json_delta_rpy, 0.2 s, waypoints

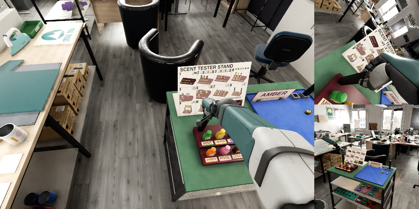R 199 617 193, 21 1 -98, -5 100 0, 19, tips 15 30 124, 21 63 125, 4 64 125. Base. Head 87 53. Camera -56 248 776, 3 61 -80, 100 -5 0

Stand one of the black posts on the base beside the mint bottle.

{"arm": {"position": {"x": -2.6, "y": 0.4, "z": -5.3}, "rotation": {"roll": 0.0, "pitch": 0.0, "yaw": -0.1}, "grip": 0.05, "thumb": {"thumb_x": 2.4, "thumb_y": 15.7, "thumb_z": -4.9}, "index": {"index_x": 0.2, "index_y": -10.5, "index_z": -3.7}, "middle": {"middle_x": 0.4, "middle_y": -5.7, "middle_z": -2.2}}, "base": {"forward": -0.2, "left": 0.0, "turn_left": 0.0}}
